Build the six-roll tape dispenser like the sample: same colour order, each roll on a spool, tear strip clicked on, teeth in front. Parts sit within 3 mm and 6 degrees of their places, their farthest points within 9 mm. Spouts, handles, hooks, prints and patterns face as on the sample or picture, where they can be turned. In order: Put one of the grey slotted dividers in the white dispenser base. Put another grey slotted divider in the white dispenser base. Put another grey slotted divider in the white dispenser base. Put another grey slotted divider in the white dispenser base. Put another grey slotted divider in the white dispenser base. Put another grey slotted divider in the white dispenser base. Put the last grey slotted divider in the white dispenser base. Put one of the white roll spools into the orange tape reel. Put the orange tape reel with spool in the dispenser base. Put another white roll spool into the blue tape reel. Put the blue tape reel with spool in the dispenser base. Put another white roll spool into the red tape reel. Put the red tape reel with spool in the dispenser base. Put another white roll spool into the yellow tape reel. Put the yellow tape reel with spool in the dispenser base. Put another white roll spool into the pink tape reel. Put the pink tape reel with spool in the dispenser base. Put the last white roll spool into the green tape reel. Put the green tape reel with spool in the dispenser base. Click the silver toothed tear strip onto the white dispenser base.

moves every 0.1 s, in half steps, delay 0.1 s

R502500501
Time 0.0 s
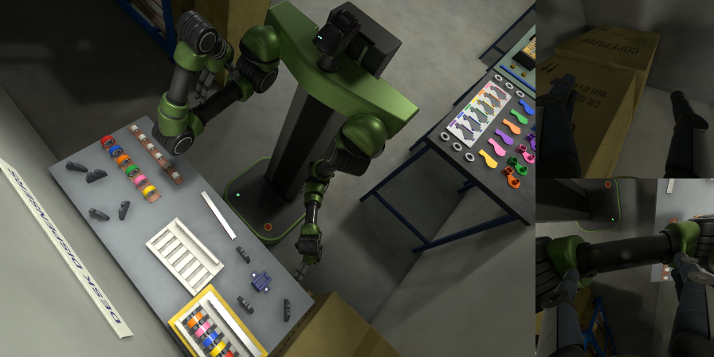C563 R493682415500600500428500430126t500425646i512574647m488574647e461707382 L602830299500588452572533561126t500575645i512426647m488426647e608784399

R501498503 L502498501
R501492503e500494500 L502492501e500494500
R501484503e500486500 L502484501e500486500
R503476502e500478500 L501476503e500476500
R503470502e500472500 L501470503e500468500
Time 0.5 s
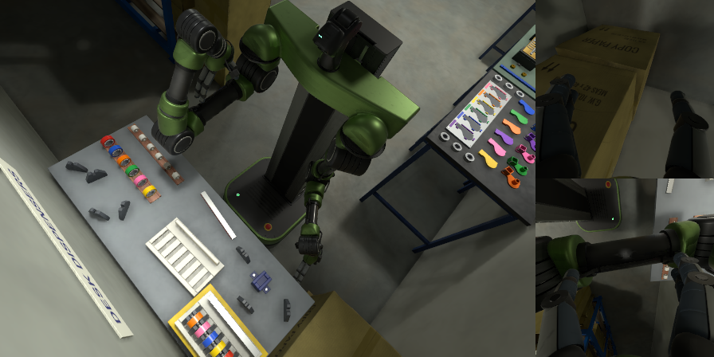C563 R493681415500600500429500430126t500425646i512574647m488574647e461706382 L602828299500588452572533561126t500575645i512426647m488426647e608783399

R502462501e500464500 L502462501e500462500
R502454501e500458500 L500454500e501456498
R501448503e500450500 L500448500e499452497
R501440503e498442499 L500440500e499450497
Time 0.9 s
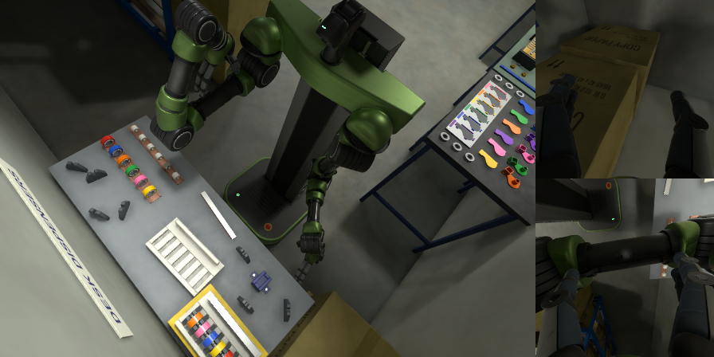C563 R493674415500600500428500430126t500425646i512574647m488574647e461700382 L602821299500588452572533561126t500575645i512426647m488426647e608777399

R501440503e498440499 L502438501e499450497
R502442501e500442500 L502440501e501450498
R503448502e500450500 L502446501e500450500
R502450501e500452500 L500450500e500450500
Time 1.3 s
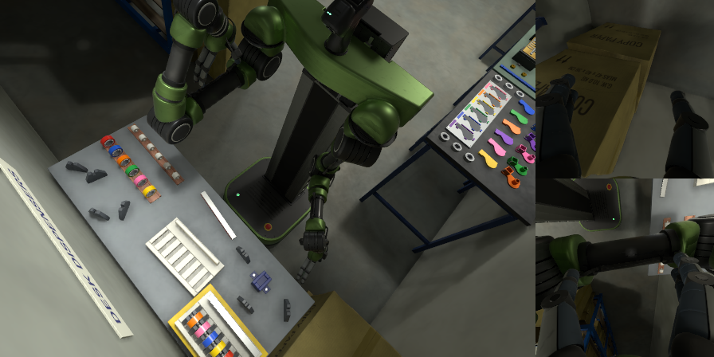C563 R493663415500600500428500430126t500425646i512574647m488574647e460689382 L602811299500588452572533561126t500575645i512426647m488426647e608768398

R502450501e500452500 L500450500e500450500
R501448503e500450500 L502450501e500450500
R502446504e500448500 L501448503e500450500
R502448504e500450500 L501450503e500450500
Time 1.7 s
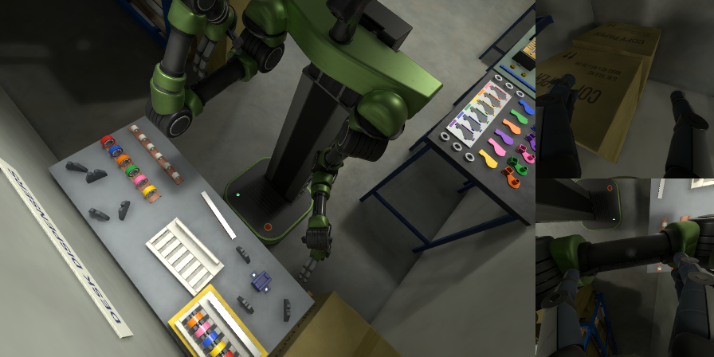C563 R493655415500600500429500430126t500425646i512574647m488574647e461681382 L602802299500588452572533561126t500575645i512426647m488426647e608759398

R502452501e500454500 L501450503e500450500
R502450501e500452500 L502448501e501450498
R502450501e500452500 L502448501e501450498
R502450501e500452500 L500450500e499450497
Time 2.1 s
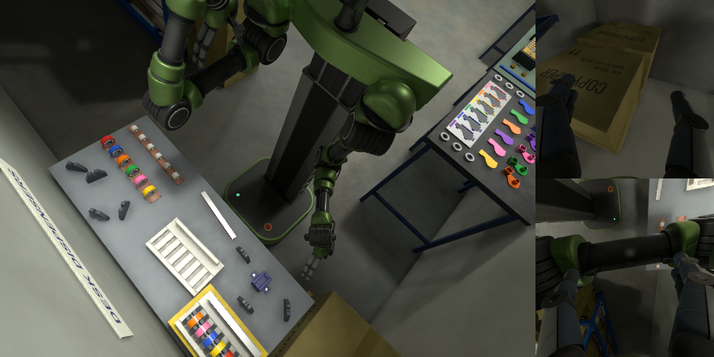C563 R493646415500600500428500430126t500425646i512574647m488574647e461672382 L602793299500588452572533561126t500575645i512426647m488426647e608750399

R501450503e500452500 L500452500e501450498
R501450503e500452500 L500452500e500450500
R502446504e500448500 L502446501e500450500
R503448502e500450500 L502446501e500450500
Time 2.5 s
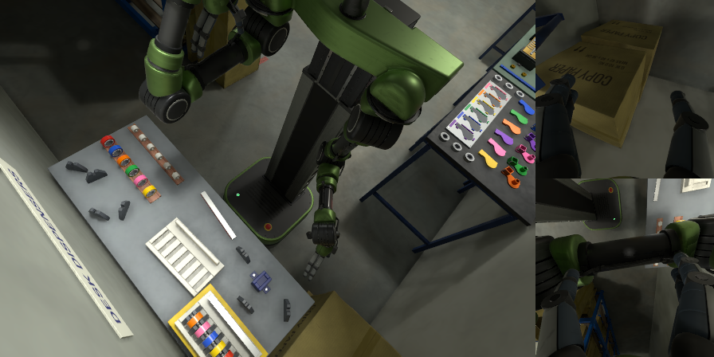C563 R493637415500600500429500430126t500425646i512574647m488574647e461663382 L602785299500588452572533561126t500575645i512426647m488426647e608742398

R503448502e500450500 L502446501e500450500
R502450501e500452500 L502450501e500450500
R501450503e500452500 L502450501e500450500
R501450503e500454500 L502450501e500450500
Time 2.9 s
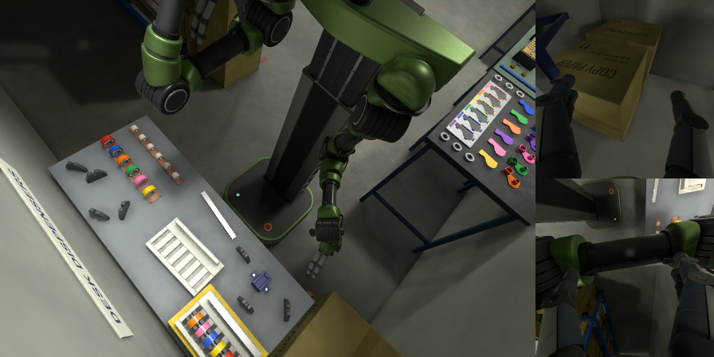C563 R493628415500600500428500430126t500425646i512574647m488574647e461654382 L602775299500588452572533561126t500575645i512426647m488426647e608733398

R501448503e500450500 L501448503e500450500
R503448502e500450500 L501448503e500450500
R503450502e500452500 L501450503e500450500
R503452502e500454500 L502452501e501450498
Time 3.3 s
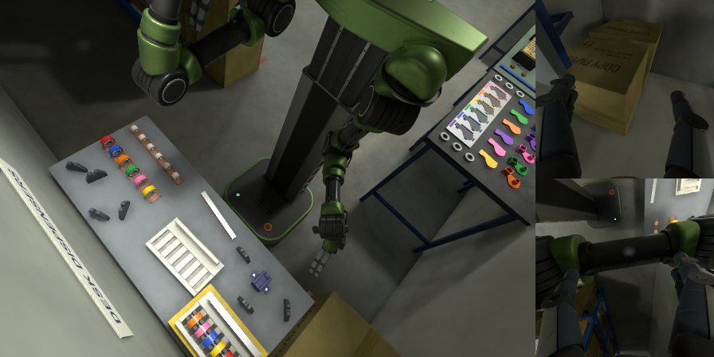C563 R493619415500600500428500430126t500425646i512574647m488574647e460645382 L602767299500588452572533561126t500575645i512426647m488426647e608724398

R501450503e500452500 L502450501e501450498
R501448503e500450500 L502448501e499450497
R501450503e500452500 L502448501e501450498
R502450501e500452500 L502450501e501450498
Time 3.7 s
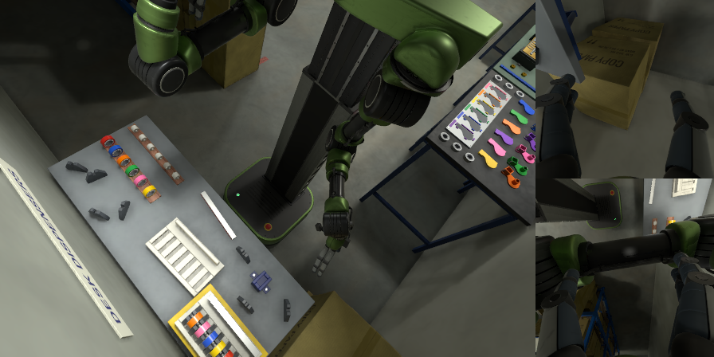C563 R493610415500600500429500430126t500425646i512574647m488574647e461636382 L602758299500588452572533561126t500575645i512426647m488426647e608715399

R503450502e500454500 L502450501e501450498
R503448502e500450500 L502448501e501450498
R502448504e500450500 L502446501e501450498
R501448503e500450500 L501448503e501450498
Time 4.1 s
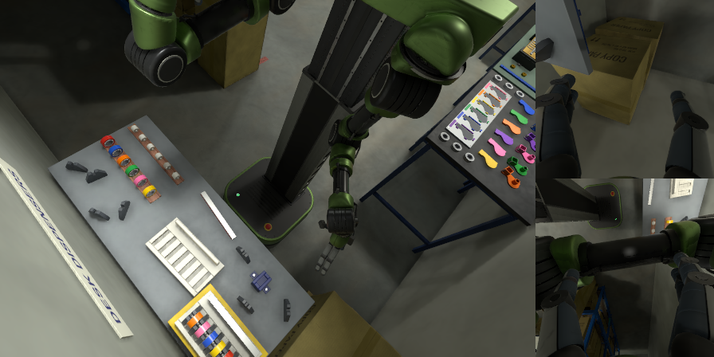C563 R493602415500600500428500430126t500425646i512574647m488574647e461628382 L602749299500588452572533561126t500575645i512426647m488426647e608706399

R501450503e500452500 L499450502e501450498
R502450501e500452500 L499450502e501450498
R503450502e500452500 L502450501e501450498
R503450502e500452500 L502450501e500450500
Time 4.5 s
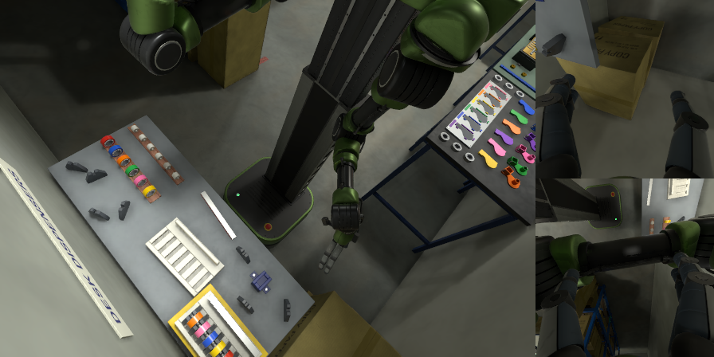C563 R493593415500600500428500430126t500425646i512574647m488574647e461619382 L602740299500588452572533561126t500575645i512426647m488426647e608697398

R502452504e500456500 L502454501e500450500
R501458503e501462503 L502458501e500450500
R501466503e501470503 L502466501e500456500
R501474503e502478501 L501474503e500466500
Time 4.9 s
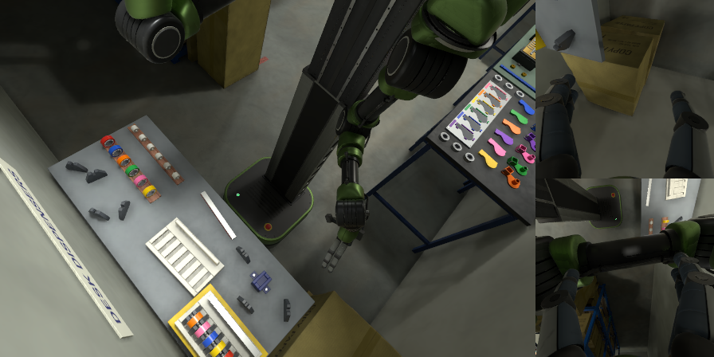C563 R493585415500600500428500430126t500425646i512574647m488574647e461611382 L602733299500588452572533561126t500575645i512426647m488426647e608688399

R503482502 L501482503e500480500
hold
hold
hold
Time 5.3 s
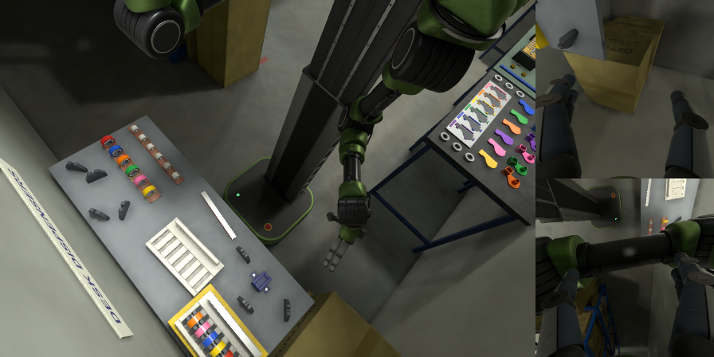C563 R493582415500600500428500430126t500425646i512574647m488574647e461607382 L602730299500588452572533561126t500575645i512426647m488426647e608684399

R501498503 B500499501
B502492507
B505480518
B510466530
B513455539
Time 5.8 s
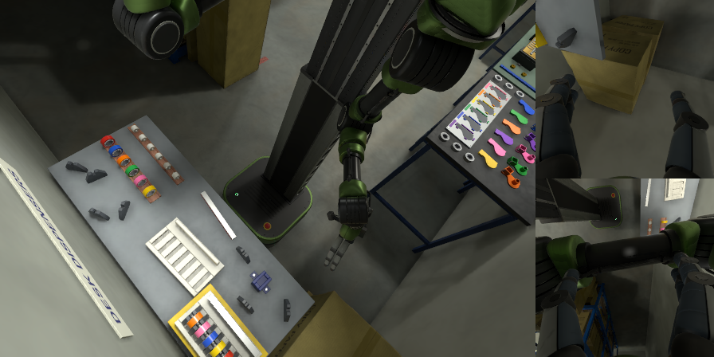C563 R492582414500600500430500428126t500425646i512574647m488574647e458607381 L603730301501588453570533563126t500575645i512426647m488426647e605684401

L490494508 B515447545
B516445548
B516448546
B513456540
